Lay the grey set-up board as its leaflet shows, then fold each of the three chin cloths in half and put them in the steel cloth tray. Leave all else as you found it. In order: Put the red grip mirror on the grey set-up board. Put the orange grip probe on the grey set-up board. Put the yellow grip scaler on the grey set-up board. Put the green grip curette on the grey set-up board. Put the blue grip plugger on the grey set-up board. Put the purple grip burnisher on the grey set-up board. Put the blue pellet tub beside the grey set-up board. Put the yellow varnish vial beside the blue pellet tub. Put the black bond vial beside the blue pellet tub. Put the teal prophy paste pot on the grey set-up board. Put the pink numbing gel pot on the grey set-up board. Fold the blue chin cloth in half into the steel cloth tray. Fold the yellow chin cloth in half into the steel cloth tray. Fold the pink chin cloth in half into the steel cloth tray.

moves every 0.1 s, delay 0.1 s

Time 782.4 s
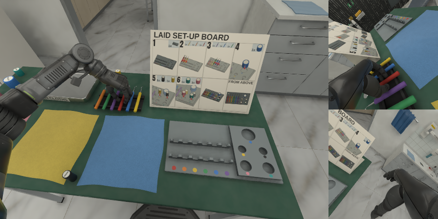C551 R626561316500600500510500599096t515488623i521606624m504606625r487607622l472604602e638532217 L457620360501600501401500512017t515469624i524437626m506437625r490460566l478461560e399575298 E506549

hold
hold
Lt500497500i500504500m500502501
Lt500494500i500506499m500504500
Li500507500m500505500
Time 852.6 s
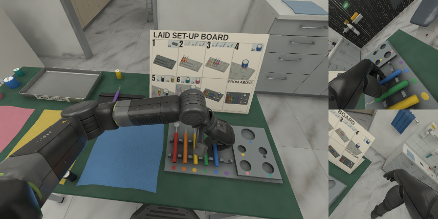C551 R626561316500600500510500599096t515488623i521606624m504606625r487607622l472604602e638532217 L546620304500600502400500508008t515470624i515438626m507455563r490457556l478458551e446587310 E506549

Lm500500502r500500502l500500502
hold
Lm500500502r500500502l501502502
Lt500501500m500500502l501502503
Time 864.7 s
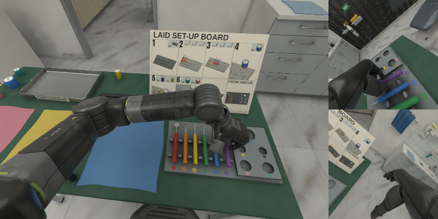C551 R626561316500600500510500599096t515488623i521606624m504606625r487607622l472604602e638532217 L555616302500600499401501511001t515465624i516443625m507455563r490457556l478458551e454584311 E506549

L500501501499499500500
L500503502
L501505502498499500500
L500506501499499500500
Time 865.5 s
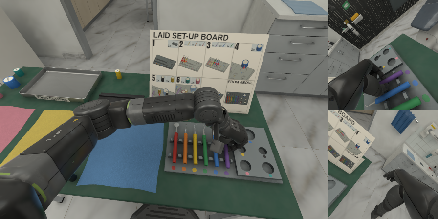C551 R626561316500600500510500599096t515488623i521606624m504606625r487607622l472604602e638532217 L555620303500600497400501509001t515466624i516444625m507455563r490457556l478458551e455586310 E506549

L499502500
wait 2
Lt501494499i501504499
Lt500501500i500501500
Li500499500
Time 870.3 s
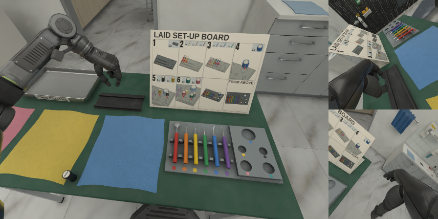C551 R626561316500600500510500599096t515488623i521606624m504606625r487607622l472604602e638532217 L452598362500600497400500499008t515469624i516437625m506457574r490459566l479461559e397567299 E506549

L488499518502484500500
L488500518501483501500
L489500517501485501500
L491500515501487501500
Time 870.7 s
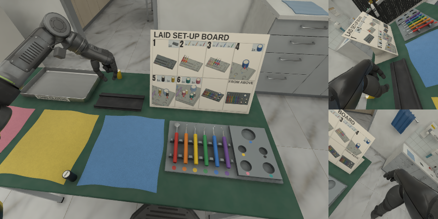C551 R626561316500600500510500599096t515488623i521606624m504606625r487607622l472604602e638532217 L447598370500600498403500475008t515469624i516437625m506457574r490459566l479461559e396566298 E506549

L493499511501490500500
L495499507501493500500
L496499503501496500500
L498499501
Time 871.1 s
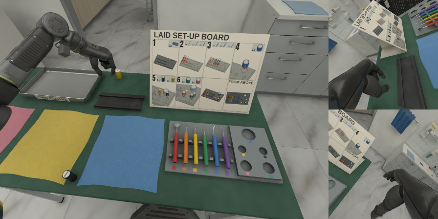C551 R626561316500600500510500599096t515488623i521606624m504606625r487607622l472604602e638532217 L444598375500600499408500461008t515469624i516437625m506457574r490459566l479461559e396566298 E506549

hold
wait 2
R499500499
R499504499500500501500
R497513499499501502500e503514502
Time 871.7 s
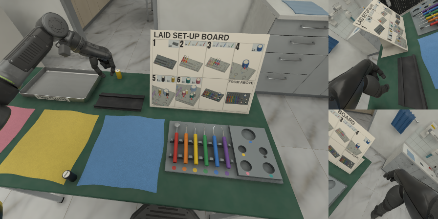C551 R626561316500600500510500599096t515488623i521606624m504606625r487607622l472604602e638532217 L444598376500600500408500460008t515469624i516437625m506457574r490459566l479461559e396566298 E506549

R494522500498502504500e504522506
R488531502497501505500e505532510
R479536506497500505500e504538516
R468538511497498504500e503542524
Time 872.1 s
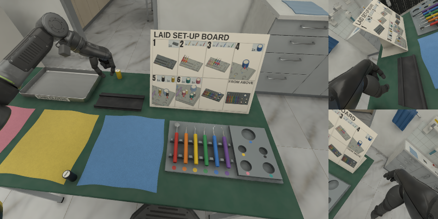C551 R624570316495600498512503599096t515488623i521606624m504606625r487607622l472604602e640541219 L444598376500600500408500460008t515469624i516437625m506457574r490459566l479461559e396566298 E506549

R457538515497497504500e500543531
R447531519499494502500e496540538
R439526520499492501500e492536545
R434516520501491499500e488527549
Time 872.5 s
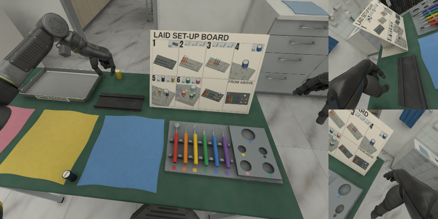C551 R607585322489599494507507600096t515488623i521606624m504606625r487607622l472604602e640558231 L444598376500600499408500460008t515469624i516437625m506457574r490459566l479461559e396566298 E506549

R433509518502490497500e485519551
R437502514504490495500e484512548
R444498510505491495500e484506542
R455496506505493495500e486501534
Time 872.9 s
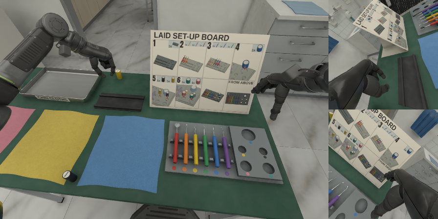C551 R580590330494600495493505600096t515488623i521606624m504606625r487607622l472604602e634567252 L444598376500600500408500460008t515469624i516437625m506457574r490459566l479461559e396566298 E506549

R468496503504495497500e489498524
R481497501502497498500
R493498500501498499500
hold
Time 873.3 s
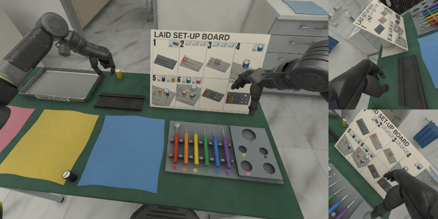C551 R566589332500600500486500599096t515488623i521606624m504606625r487607622l472604602e630567263 L444598375500600500408500460008t515469624i516437625m506457574r490459566l479461559e396566298 E506549

R501499499
hold
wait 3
R500498498
hold
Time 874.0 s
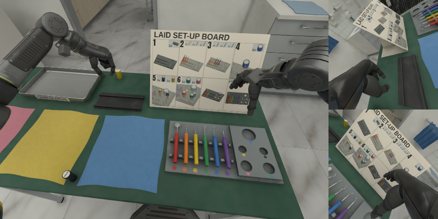C551 R566589332500600500485500599096t515488623i521606624m504606625r487607622l472604602e629567263 L444598376500600500408500460008t515469624i516437625m506457574r490459566l479461559e396566298 E506549

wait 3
Ri501500500r500494501l500499500
Ri502500500m501500500r500467498l502482507
Rm502500500r502439474l505451500
Ri502500500r502447453l507439474
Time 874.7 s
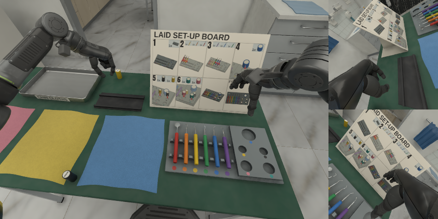C551 R566589332500600500485500599096t515488623i522605624m504606625r487594623l472599605e629567263 L444598376500600500408500460008t515469624i516437625m506457574r490459566l479461559e396566298 E506549

Rr504473453l505459452
Rr501494475l503486463
Rl500500483
Rr500500498
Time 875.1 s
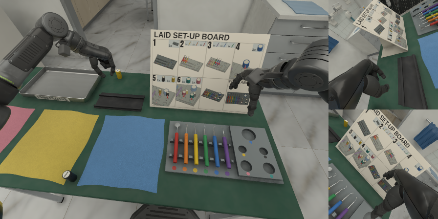C551 R566589332500600500485500599096t515488623i524605624m506606625r490540571l478538565e629567263 L444598376500600500408500460008t515469624i516437625m506457574r490459566l479461559e396566298 E506549

Rr500500498l500501497 Lt500501500i499498501m500500501
Rr500500498 Lt500509501i500489502m500499507
Rr500500498 Lt500524502i502476502m499489531
Rr500500498 Lt500533500i506468500m499460547
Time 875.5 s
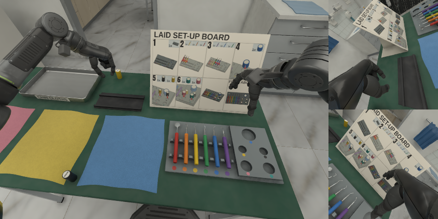C551 R566589332500600500485500599096t515488623i524605624m506606625r490540568l478539560e629567263 L444598376500600500408500460012t515472625i515433626m506457576r490459566l479461559e396566298 E506549

Rl501500500 Lt500532497i505473497m499448539
Rr500501499 Li506483497m501456517
Lt500510498m501476502
Lm501487499
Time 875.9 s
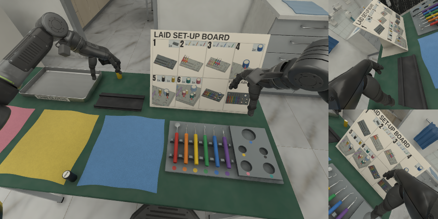C551 R566589332500600500485500599096t515488623i524605624m506606625r490540567l479539560e629567263 L444598376500600500408500460090t515509624i521400626m505407626r490459566l479461559e396566298 E506549

Lm501493500
hold
Lm500499500 B500501500
B500506500
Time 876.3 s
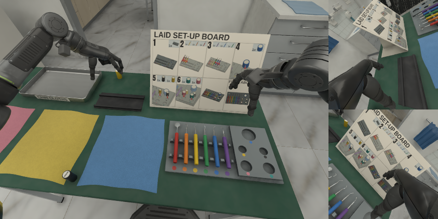C551 R566589332500600500485500599096t515488623i524605624m506606625r490540566l479539560e629567263 L444598376500600500408500460096t515512623i524397625m507394625r490459566l479461559e396566298 E506549

R500499499 B500513500
B500521500
B500529500
B500537499
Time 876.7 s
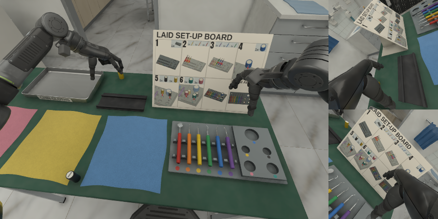C551 R565589332500600500485500599096t515488623i524605624m506606625r490540566l479539560e628567263 L443598376500600500408499460096t515512623i524396625m506394625r490459566l479461559e395566298 E506549

B500543499
B500548499
B500553500
B500558500
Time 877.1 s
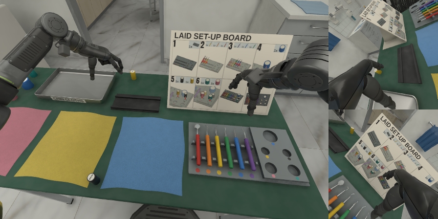C551 R566589332500600500485500599096t515488623i524605624m506606625r490540566l479539560e629567263 L443598376500600499408500460096t515512623i524396625m506394625r490459566l479461559e395566298 E506549

B500563500
B501565499
B501568499
B500570499
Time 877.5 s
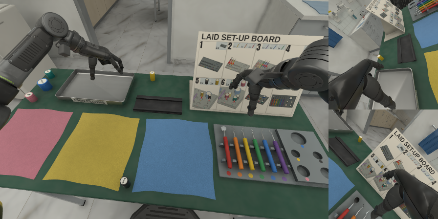C551 R566589332500600500485500599096t515488623i524605624m506606625r490540566l479539560e629567263 L444598376500600500408500460096t515512623i524396625m506394625r490459566l479461559e396566298 E506549

B500569499
B500570499
B500568499
B500567500
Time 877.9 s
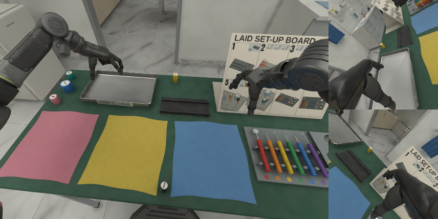C551 R566589332500600500485500599096t515488623i524605624m506606625r490540566l479539560e630567263 L444598376500600500408500460096t515512623i524396625m506394625r490459566l479461559e396566298 E506549

B500563500
B500560499
B500554499
B501550500
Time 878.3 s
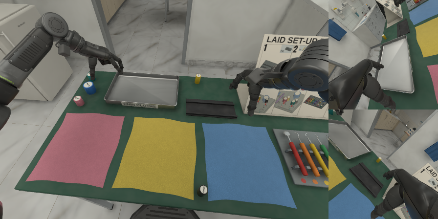C551 R566589332501600500485500599096t515488623i524605624m506606625r490540566l479539560e630567263 L444598376500600499408500460096t515512623i524396625m506394625r490459566l479461559e397566298 E506549

B500544500
B500538499
B500531499
B500523500
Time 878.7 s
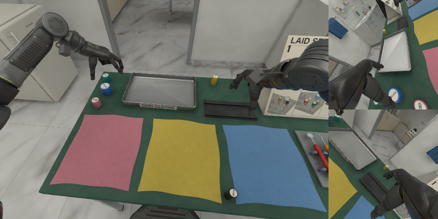C551 R566589332500600500485500599096t515488623i524605624m506606625r490540566l479539560e630567263 L444598375500600499408500460096t515512623i524396625m506394625r490459566l479461559e397566298 E506549

B500516500
B500508500
hold
hold
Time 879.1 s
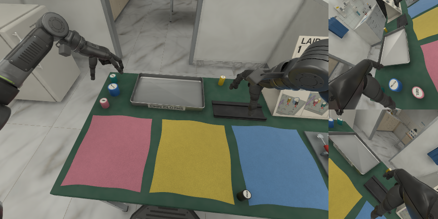C551 R566589332500600500485500599096t515488623i524605624m506606625r490540566l479539560e631567263 L444598376500600500408500460096t515512623i524396625m506394625r490459566l479461559e397566298 E506549

hold
hold
hold
hold
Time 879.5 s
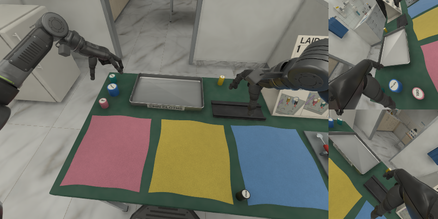C551 R566589332500600500485500599096t515488623i524605624m506606625r490540566l479539560e629567263 L444598376500600500408500460096t515512623i524396625m506394625r490459566l479461559e396566298 E506549

hold
hold
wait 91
R500500503t500502501i500495501m500498500 L500500499t500494501i500501500m500503500
R501501507t500507501i500489501m500492500 L500501499t500488501i500507500m500508500
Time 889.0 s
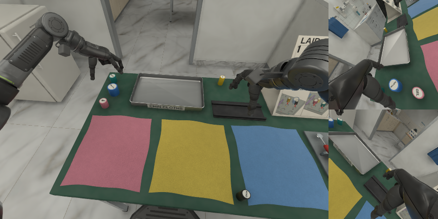C551 R566589332500600500485500599096t515488623i524605624m506606625r490540566l479539560e629567263 L444598376500600500408500460096t515512623i524397625m506394625r490459566l479461559e396566298 E506549

R502503515t500511501i500486501m500488500 L500503499t500485501i500510500m500512500
R503504522t500513501i500488500m500488500 L500505500t500487500i500508499m500512500
R503505527t500512500i500489500m500488500 L501507500t500495500i500509499m500512500
R503505528t500512500i500489500m500488500 L501507500t500496500i500504500m500505500
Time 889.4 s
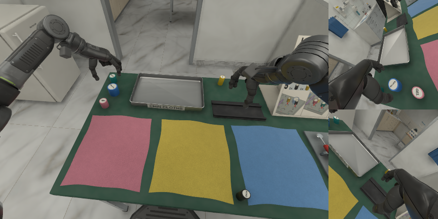C551 R567590340500600500485500599074t515501625i524588626m506593625r490540566l479539560e627568266 L444600376500600500408500460072t515495624i523408625m506408625r490459566l479461559e396567298 E506549

R503505528t500512500i500489500m500488500 L501507499i500501500m500500501
R503505527t500511500i500495500m500489500 L500506499501499500500t500493500i500501500m500501500r500500499
R504505527t500503500i500496500m501495500 L500506499t500499500i500502500m500503500r500501500
R503505527t500503500m501496500 L500506499t500497500i500503500
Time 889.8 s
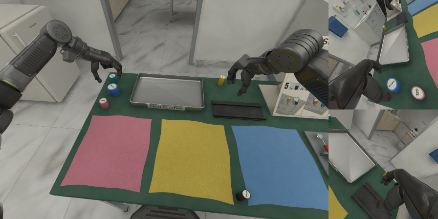C551 R568593352500600499485501599047t515515625i524577626m506578625r490540566l479539560e623570272 L444603376500600500409500459063t515490624i523412625m506412625r490459566l479461559e396568297 E506549

R503505528t500499500m500499500 L501507499t500503500i500501500m500501500
R503505527t500507499i499496499m500496499r500500499l500500499 L501507499
R504505527t500502500i500500499m500499500l500500499 L500506499
R504505527i500501500l500500501 L500506499
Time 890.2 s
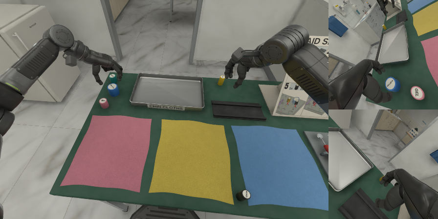C551 R569596363500600499485501599040t515519624i523573625m506574625r490540566l479539559e618571278 L444606376500600500409500459063t515492624i523414625m506414625r490460566l479461559e396570297 E506549

R504505528501499500500t500499500l500500501 L500506499
R503505528m500501500 L500507499
R503505527 L500507499
R503504527 L500507499
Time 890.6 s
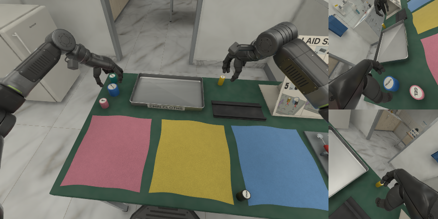C551 R571598375500600499484501599042t515518624i524575625m507575625r490540566l479539560e612571284 L444610376500600500409500459064t515493624i523414625m506414625r490460566l479461559e396571296 E506549

R504505527e483494515 L501506499
R504506526 L501506499
R503510522 L501506499
R502516516 L500507499
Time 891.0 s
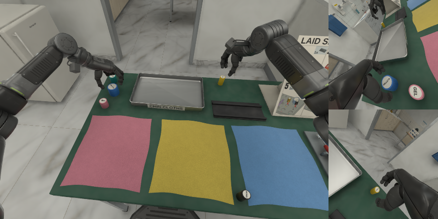C551 R572601387500600499484501599042t515518624i524575625m507576625r490540566l479539560e605569290 L444613376500600500409500459064t515493624i523414625m506414625r490460566l479461559e396572296 E506549

R501522509 L500506499
R501526504 L501506498
R501525500 L501505498
R501520499 L501504499
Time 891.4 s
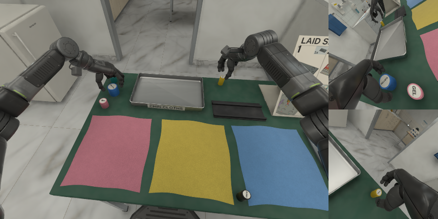C551 R573611391500600500484500599042t515518624i524575625m507576625r490540566l479539560e600571293 L444616376500600500409500459064t515493624i523414625m506414625r490460566l479461559e397574296 E506549

R500513499 L501502499
R500508499 L501501499
R500503499 L500500499
hold
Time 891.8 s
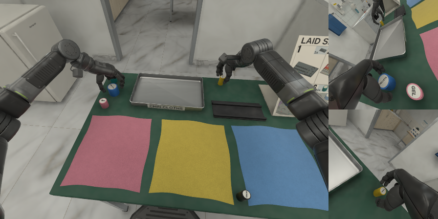C551 R573617391500600500484500599042t515518624i524575625m507576625r490540566l479539560e599574292 L444617376500600500409500459064t515493624i523414625m506414625r490460566l479461559e397574295 E506549

hold
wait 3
L502498498
hold
hold
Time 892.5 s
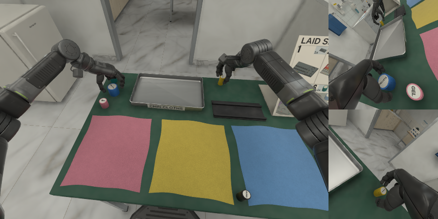C551 R573617391500600500484500599042t515518624i524575625m507576625r490540566l479539560e599575292 L445617376500600500409500459064t515493624i523414625m506414625r490460566l479461559e397574295 E506549

hold
Rt500505500i500495500m500495500 Lt500495500i500505500m500505500
hold
Ri500495500m500495500 Lt500495500i500505500m500505500
Rt500504500i500495500m500495500 Lt500496500i500505500m500505500
Ri500495500m500495500 Lt500496500i500505500m500505500
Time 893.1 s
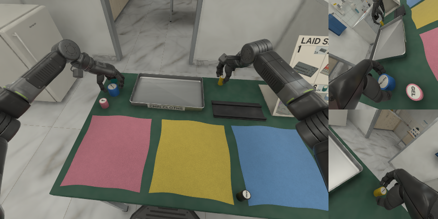C551 R573617391500600500484500599033t515523624i524570625m507571625r490540566l479539560e599575292 L444617376500600500409500459055t515488624i523419625m506419625r490460566l479461559e397574295 E506549

Rt500504500i500495500m500495500 Lt500496500i500505500m500505500
Rt500504500i500495500m500495500 Lt500496500i500505500m500505500
Rt500504500i500495500m500495500 Lt500496500i500505500m500505500
Rt500504500i500495500m500495500 Lt500496500i500505500m500505500
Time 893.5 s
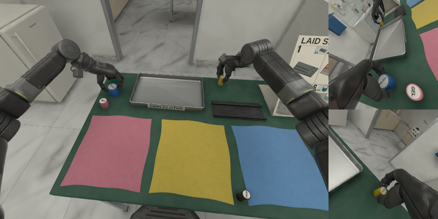C551 R573617391500600500484500599022t515527624i524564626m506564625r490540566l479539560e599575292 L444617376500600500409500459044t515484624i523425625m506425625r490460566l479461559e397574295 E506549

Rt499499500i500494500m500499500 Lt500499500i501500500m500501500
Rt500503499i500498499m500498499 Lt500493499i500502500m500503499r500499499l500500499
Rt500510498i499497499m500496498r500500499l500500498 Lt501487498i499504499m500505498r500500497l500500497
Rt501515496i499496498m499494497r500500497l501500497 Lt501485497i499506498m500507497
